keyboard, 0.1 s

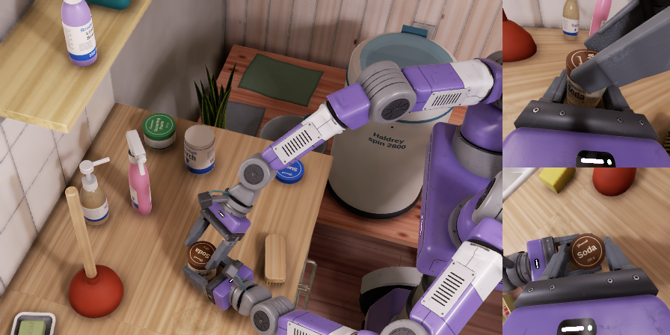R -40 1269 804, -50 76 -41, -64 0 77, 65. L -43 1321 808, -69 25 68, 70 0 71, 62. Camera 1358, 4 77 64, 100 -5 0

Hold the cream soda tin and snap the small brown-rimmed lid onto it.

R> f6 x12 L> x12
